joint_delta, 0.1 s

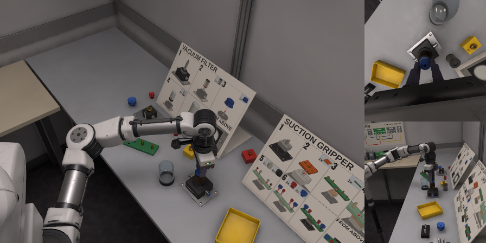R joints -77 102 79 94 -103 -100 -17, 697 250 118, 0 0 -100, 4 100 0, 26. Torso joints 532. Camera 447 -354 1010, 20 67 -71, 96 -28 1

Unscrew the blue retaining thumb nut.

R500501501500499501475474
